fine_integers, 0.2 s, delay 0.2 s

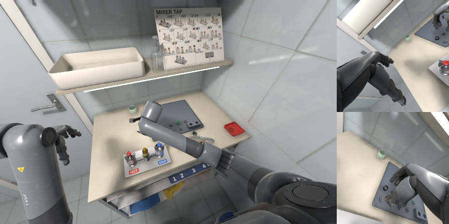R 612 -46 159, 4 0 -100, 100 -7 4, 41, tips 17 18 123, 26 75 125, 6 76 124, -13 40 67. L 468 267 272, 0 0 -100, -100 0 0, 96, tips 17 13 122, 29 -106 123, 6 -107 125, -18 -107 121. Base. Camera 131 -22 682, 71 -19 -68, -26 -96 0
61182,-4578,15920,22756,21261,529,4081,1685,1807,12331,2611,7524,12471,560,7553,12424,-1310,4017,6675,46807,26679,27181,22184,-22190,9,9600,1687,1265,12195,2906,-10600,12348,560,-10692,12459,-1799,-10702,12099,0,0,0

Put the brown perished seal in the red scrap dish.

52827,-1208,16919,19679,24257,452,4069,1696,1803,12333,2627,7527,12469,560,7474,12416,-1312,4016,6685,46768,26673,27183,22194,-22194,9,9600,1687,1265,12195,2906,-10600,12348,560,-10692,12459,-1799,-10702,12099,0,0,-1
